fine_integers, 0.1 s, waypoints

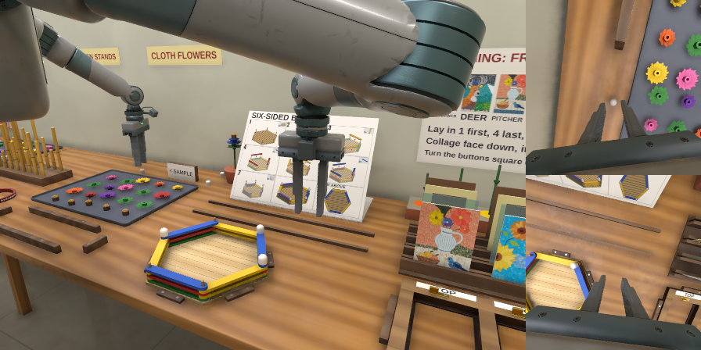R 561 -197 122, 0 0 -100, 49 -87 0, 36. L 492 659 48, 0 0 -100, -72 -69 0, 36. Base. Camera 50 -682 440, 59 74 -32, 78 -62 -1
56081,-19716,12224,30393,7888,12,3641,49186,65886,4831,28906,-12287,-30,3580,0,0,0

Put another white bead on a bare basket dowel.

56081,-19716,12224,30385,7986,-14,3641,49186,65886,4431,28849,-12421,70,3580,5,1,3
